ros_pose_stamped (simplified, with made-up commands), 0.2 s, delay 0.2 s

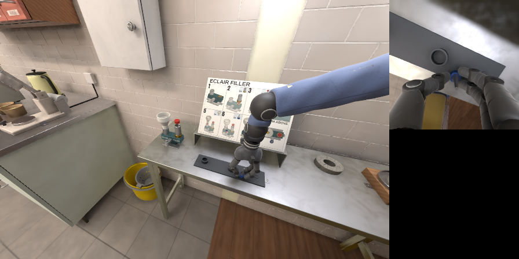R 572 -177 26, 0 0 -100, 9 -100 0, 14, tips 0 -19 176, 15 18 178, -15 18 178. Camera 144 4 563, 82 9 -57, 11 -99 0
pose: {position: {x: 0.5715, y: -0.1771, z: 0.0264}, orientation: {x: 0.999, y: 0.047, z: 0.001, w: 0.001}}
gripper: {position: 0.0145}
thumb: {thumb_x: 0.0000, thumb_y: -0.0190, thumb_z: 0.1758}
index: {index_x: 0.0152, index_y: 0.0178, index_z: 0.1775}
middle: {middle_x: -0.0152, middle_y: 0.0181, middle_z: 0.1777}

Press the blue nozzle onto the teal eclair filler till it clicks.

pose: {position: {x: 0.5811, y: -0.1474, z: 0.0682}, orientation: {x: 0.999, y: 0.035, z: 0.006, w: -0.001}}
gripper: {position: 0.0006}
thumb: {thumb_x: 0.0000, thumb_y: 0.0080, thumb_z: 0.1628}
index: {index_x: 0.0152, index_y: -0.0032, index_z: 0.1685}
middle: {middle_x: -0.0152, middle_y: -0.0029, middle_z: 0.1687}
